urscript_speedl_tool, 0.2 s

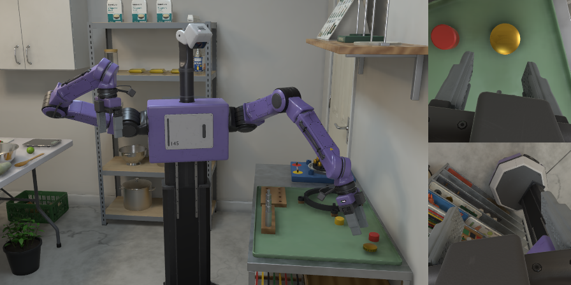R -365 346 1479, 0 100 0, -70 0 71, 94. L 478 632 1309, 33 91 -25, -59 0 -81, 60. Base. Camera 705, 0 25 97, 100 0 0

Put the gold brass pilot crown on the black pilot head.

speedl(in_tool([0.000, 0.000, 0.000, 0.00, 0.00, 0.00]), a=5) # right
rq_move(0) # right
speedl(in_tool([0.077, 0.013, 0.081, 0.00, 0.02, 0.04]), a=5) # left
rq_move(94) # left
set_base([0.000, 0.000, 0.00])
